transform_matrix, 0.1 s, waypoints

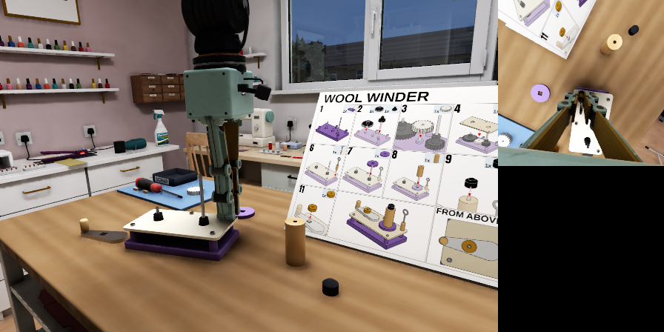R 678 28 69, 0 0 -100, -98 -19 0, 13. Base. Camera 208 -296 270, 84 49 -22, 50 -87 -4
matrix: 0.195 -0.981 -0.001 0.678 -0.981 -0.195 -0.002 0.028 0.002 0.001 -1.000 0.069; gripper: 0.013
base: 0.000 0.000 0.000

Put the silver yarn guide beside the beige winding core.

matrix: 0.200 -0.980 -0.003 0.678 -0.980 -0.200 -0.004 0.028 0.004 0.003 -1.000 0.073; gripper: 0.012
base: -0.001 0.000 0.000
